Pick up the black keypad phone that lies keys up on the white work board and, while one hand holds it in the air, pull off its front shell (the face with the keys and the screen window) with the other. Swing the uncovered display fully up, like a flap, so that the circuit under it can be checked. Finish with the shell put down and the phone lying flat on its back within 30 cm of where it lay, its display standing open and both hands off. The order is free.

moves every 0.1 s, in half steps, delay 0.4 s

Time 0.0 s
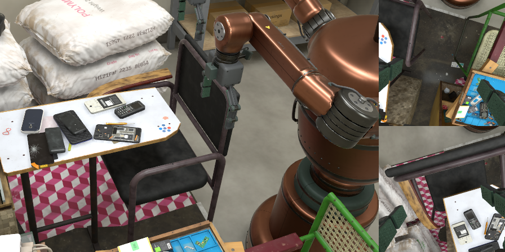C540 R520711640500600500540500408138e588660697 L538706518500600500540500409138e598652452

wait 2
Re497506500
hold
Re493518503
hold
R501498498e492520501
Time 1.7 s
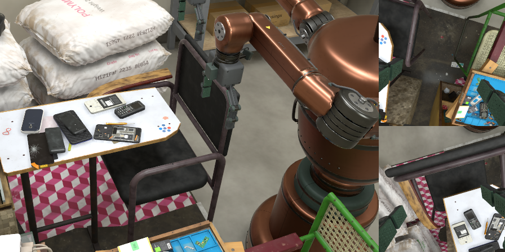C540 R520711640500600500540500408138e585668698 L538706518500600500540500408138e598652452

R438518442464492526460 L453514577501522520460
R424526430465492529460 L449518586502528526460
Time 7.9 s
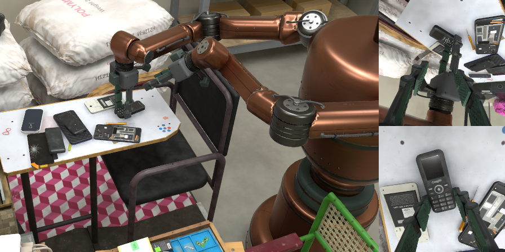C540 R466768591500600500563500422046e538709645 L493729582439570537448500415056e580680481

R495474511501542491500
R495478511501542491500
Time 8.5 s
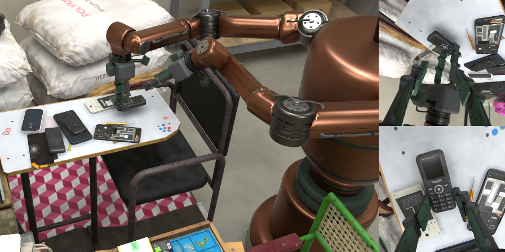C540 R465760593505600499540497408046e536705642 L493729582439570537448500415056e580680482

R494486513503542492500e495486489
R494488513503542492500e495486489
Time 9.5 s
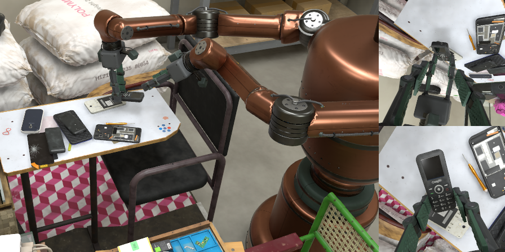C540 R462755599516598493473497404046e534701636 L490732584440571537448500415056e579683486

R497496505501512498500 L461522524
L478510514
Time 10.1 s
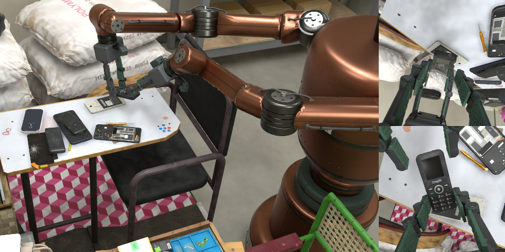C540 R460754602519597489448500414046e533699634 L476743592440571537448500415056e578689504

hold
L489510505
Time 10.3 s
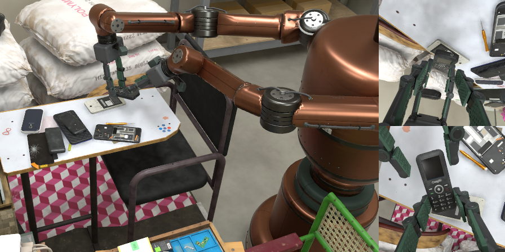C540 R460754602519597489448500414046e533699634 L476744593440571537448500415056e578689504

L478520511
L470528518
L470524518
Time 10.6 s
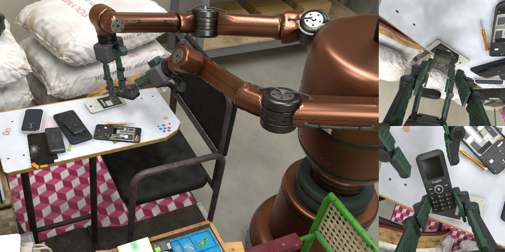C540 R460754602519597489448500414046e533699634 L476744593439571537448500415056e578690504

R502498501 L475516514500500500500
L481508509
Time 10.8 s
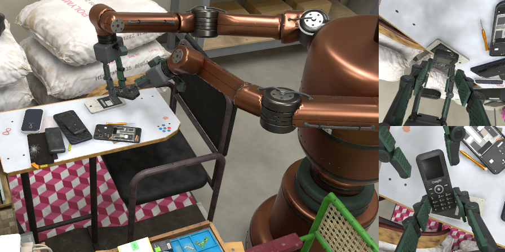C540 R460754602519598489448500414046e533699634 L475744593440571537448500415056e578691507

L489502505
hold
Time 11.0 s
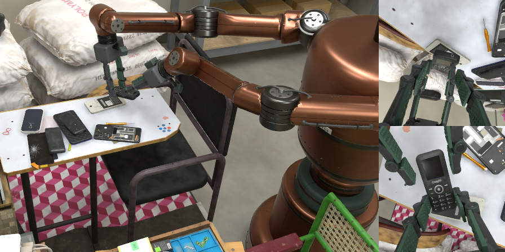C540 R460754602519598489448500414046e533699634 L472747595440571537448500415056e579692512

hold
hold
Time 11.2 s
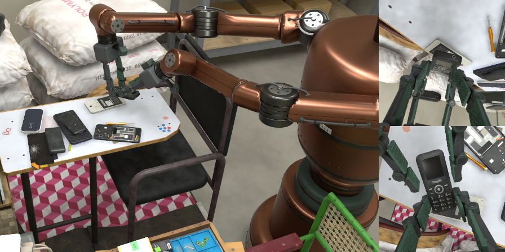C540 R460754602519597489448500414046e533699634 L469749596440571537448500415056e579693517

L502498501500500500460
L500498500500500500460
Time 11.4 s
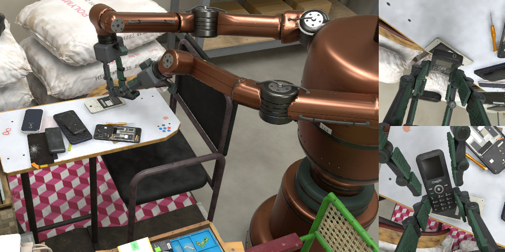C540 R460754602519597489448500414046e533699634 L469749596440571537448500415056e580693518

L500498500500500500460
L501498498500500500460
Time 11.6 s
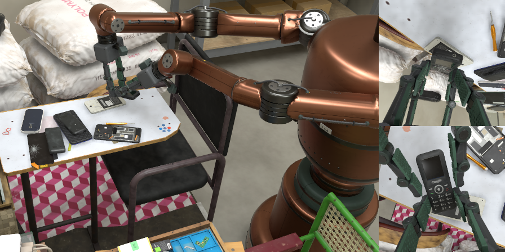C540 R460754602519597489448500414046e533699634 L468749596440571537448500415056e580693518

L501498498500500500490
L501500498500500500490
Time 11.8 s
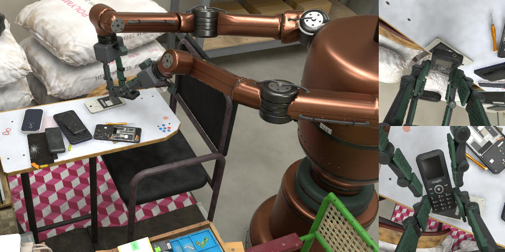C540 R460754602519597489448500414046e533699634 L468749597440571537448500415049e580693518

L501498498500500500490
L500492500
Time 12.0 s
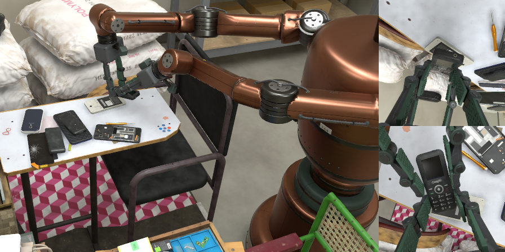C540 R460754602519597489448500414046e533699634 L468749597440571537448500415046e580693519

L497488500
L497484500
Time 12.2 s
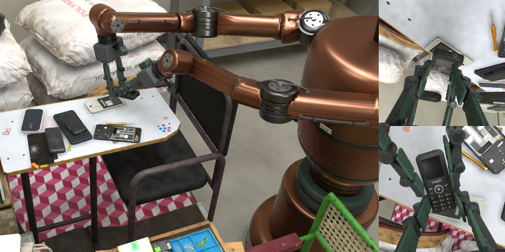C540 R460754602519597489448500414046e533699634 L468749597440571537448500415046e580693518

R501500498500500500500 L498484499e500486497
L501482498
R503506500 L509480494
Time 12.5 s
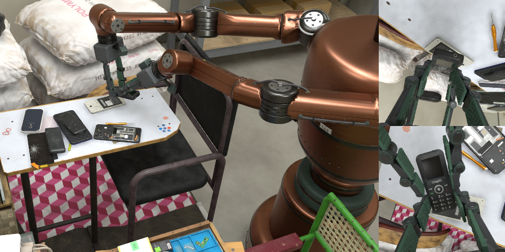C540 R460754602519597489448500414046e533699634 L468749597440571537447500415046e580693519

L517478490
L530480482
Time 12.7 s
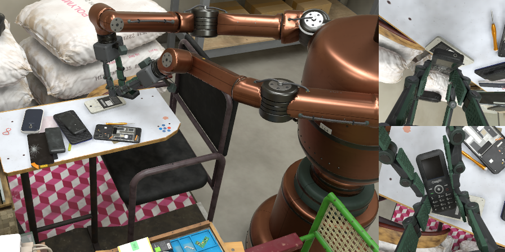C540 R460753603520597488448500414046e533699633 L468748597441571537448500415046e580692519

L540484474
R500498500 L550480467
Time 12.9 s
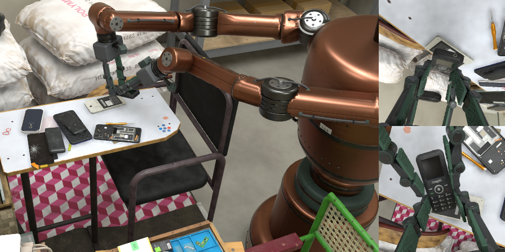C540 R460752602520597488448500414046e533698633 L468748597441571537448500415046e579691518

L560476464
L566476458e501480401
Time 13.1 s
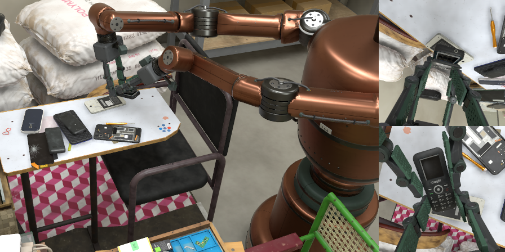C540 R460754602520597489448500414046e533699633 L470745596440571537448500415046e579690513

L570478459e507480407
L568484459e509484418
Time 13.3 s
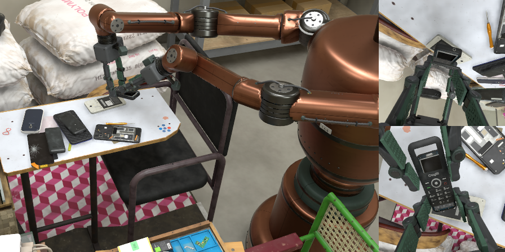C540 R460754602520597489448501414046e533699633 L473744594439570536448499414046e578689506

L559488465e510490434
L542494475
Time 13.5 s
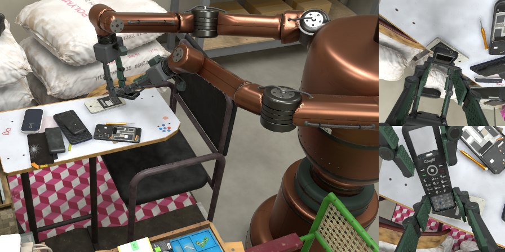C540 R460754603520597489448500415046e533699634 L478741590439570537448500415046e578687497

L524498487
hold
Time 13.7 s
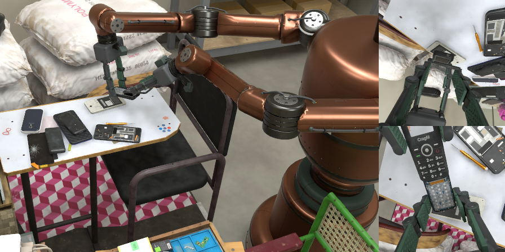C540 R460754602520597489448500415046e533699634 L483740588439570537448500415046e578686493

hold
hold
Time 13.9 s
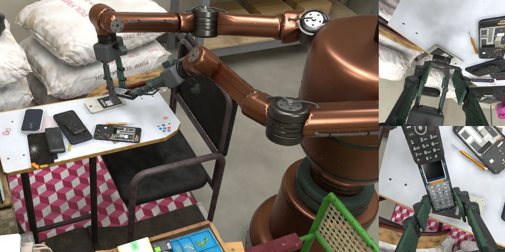C540 R460754602520597488448500415046e533699634 L489738584439570537448500415046e579685484

hold
hold
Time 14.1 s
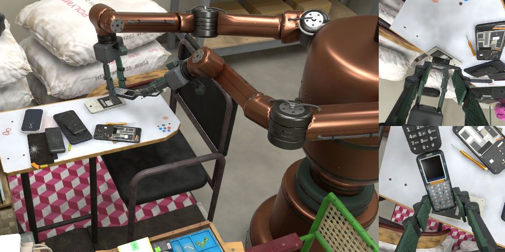C540 R460754602519597489448500415046e533699634 L491738583440571537448500415046e580685483

hold
L502500501
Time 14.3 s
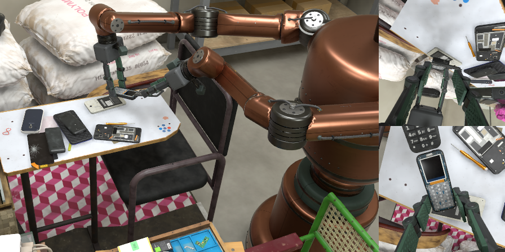C540 R460754602519597489448500415046e533699634 L491738583440571537448500415046e580685483

hold
L502500501
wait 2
L521496488
L540494477
L560504464498500499500
L564522462498500496500
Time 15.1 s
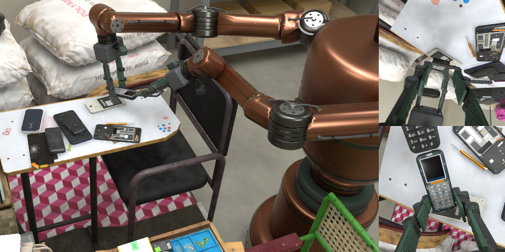C540 R460754602519597489448500415046e533699634 L491738583440571537448500415046e580685483

L544556475497498493500e511522471
L515582493496498492500
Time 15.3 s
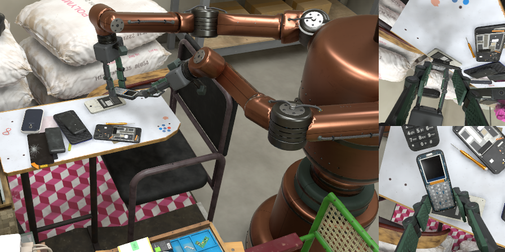C540 R460754603520597488448500415046e533699634 L494738581440571537448500415046e580685480

L488590511
L473582520496500495500
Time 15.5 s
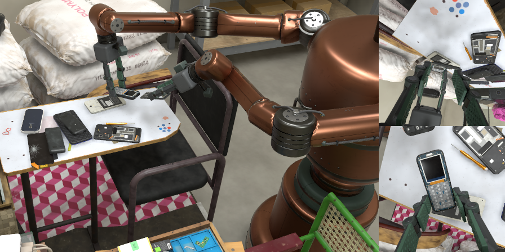C540 R460754602520597488448500415046e533699634 L499739578440571537448500415046e582686475

L471564521
L474550516498500499500
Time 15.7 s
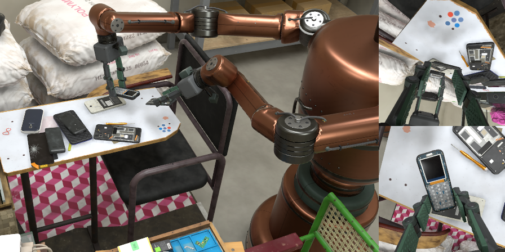C540 R460754602519597489448500415046e533699634 L502746576442573536448501414046e582689474

L487542508
L501538498
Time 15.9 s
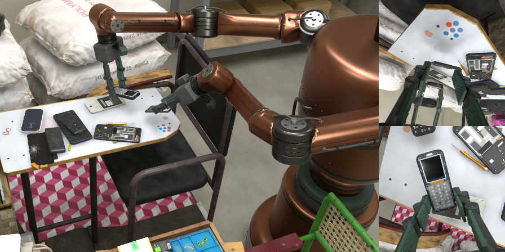C540 R460754602519597489448500415046e533699634 L499754578443574535448501414046e581693478

L509536494e502520497
L509532494
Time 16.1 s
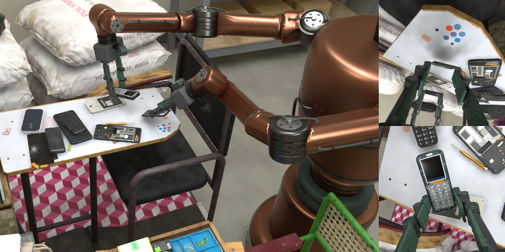C540 R460754602519597489448500415046e533699634 L497759580444575534448500414046e581696482

L504526498
L503516500
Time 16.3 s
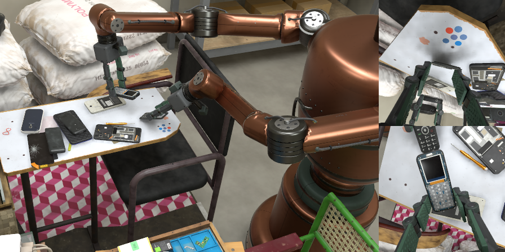C540 R460754602519597489448500415046e533699634 L496762580444575534448500414046e581698483

L502508501
hold
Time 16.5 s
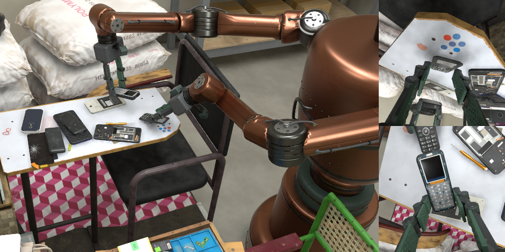C540 R460754602519597489448500415046e533699634 L497765580443575534448500414046e581699482

L500502500
hold
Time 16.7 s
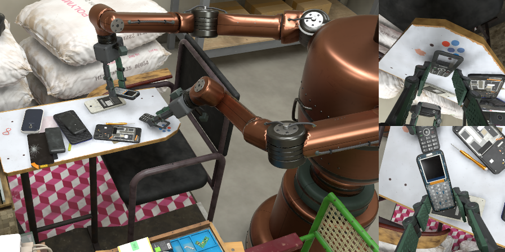C540 R460754602519597489448500415046e533699634 L497767580444575534448500414046e582701482

hold
L501500498500500500510
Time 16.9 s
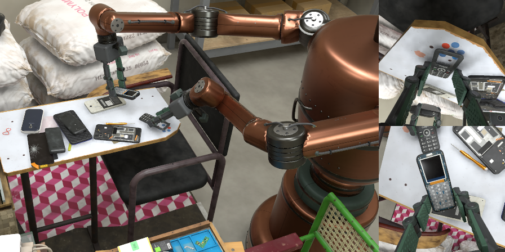C540 R460754602519597488448500415046e533699634 L497768580443575534448500414046e582702483

hold
hold
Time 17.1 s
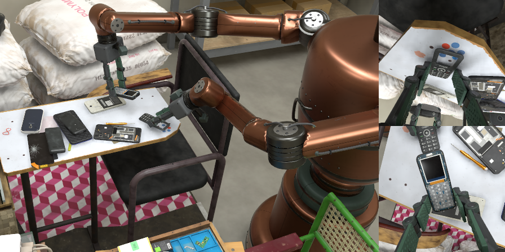C540 R460754602519597488448500415046e533699634 L497768580443575534448500414046e582702483

L502498501
L502494501
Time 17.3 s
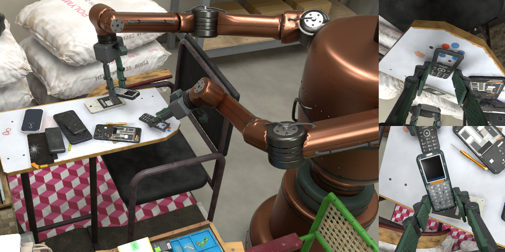C540 R460754602519597489448500415046e533699634 L497768580443575534448500414046e582702483

L502476501500500503500
L500456500504500505500
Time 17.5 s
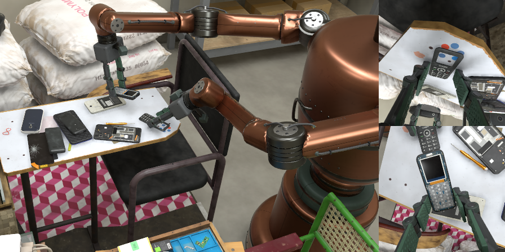C540 R460754602519597489448500415046e533699634 L497768580443575534448500414054e582702482

L493432503506500509500
L483418507508500513500
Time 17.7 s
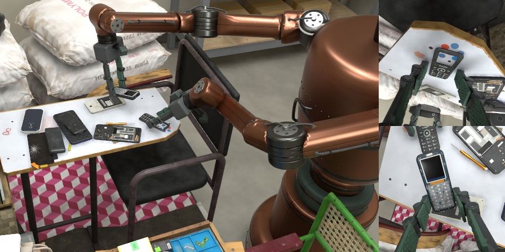C540 R460754602519597489448500415046e533699634 L497768580444575534448500414056e582702482

L467410516510500517500e497476498
L456414525512502518460
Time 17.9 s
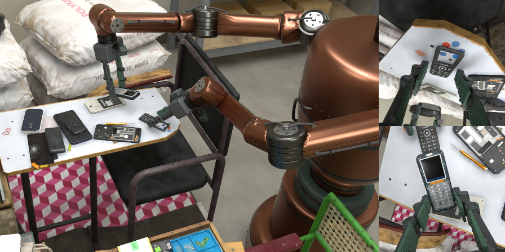C540 R460754602520597488448500415046e533699634 L497765580443574535448500414056e582701482

L449428530512502518460
L449448530510502517460
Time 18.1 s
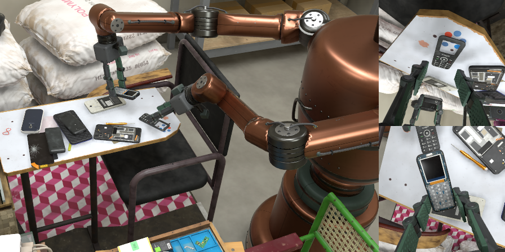C540 R460754602519597488448500415046e533699634 L496758580440571536448500414056e582699480

L454472527510500514466
L462490522506500512500
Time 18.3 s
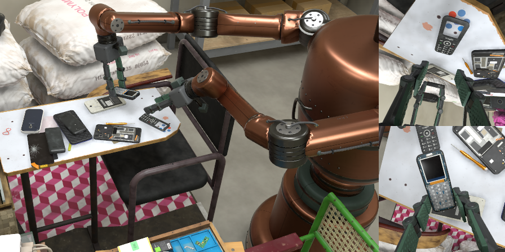C540 R460754602519597488448500415046e533699634 L492750582436567539448500415055e581697481

L478500514
hold
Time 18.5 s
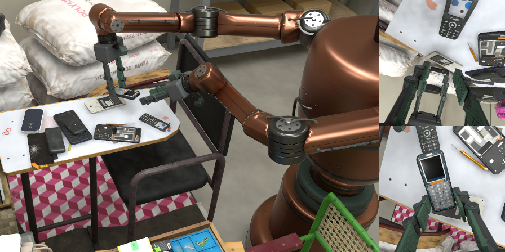C540 R460754602519597489448500415046e533699634 L488745585434562542447501415040e581697483

hold
hold
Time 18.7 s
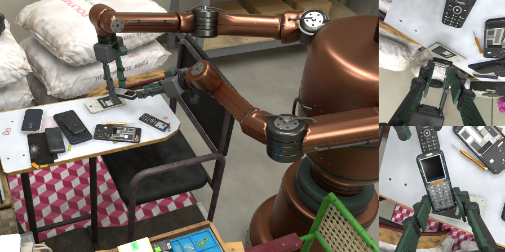C540 R460754602519597489448500415046e533699634 L484743587431559543447501415022e580699486

L489506505
L480512511
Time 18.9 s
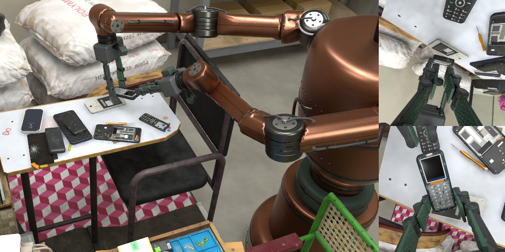C540 R460754602519597489448500415046e533699634 L483744588431558543447500415014e580699487

L479516512
L489514509502498501500
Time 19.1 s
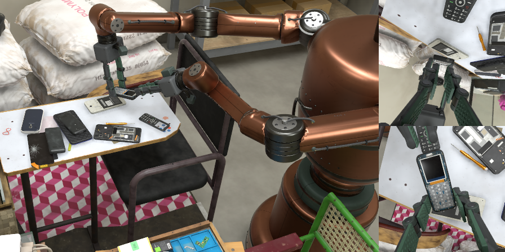C540 R460754602519597489448500415046e533699634 L483744588431558543447500415014e581700487

L495512504
L499510502
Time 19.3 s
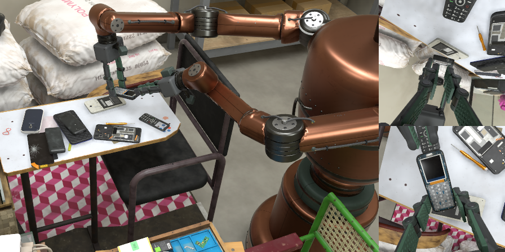C540 R460754602519597489448500415046e533699634 L481745589431558543447500415014e580700489

L495506504500500500500
L494506505
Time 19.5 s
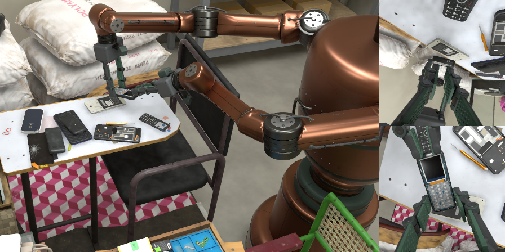C540 R460754602519597488448500415046e533699634 L479746590430557543448500415014e580701491

L491504506
hold
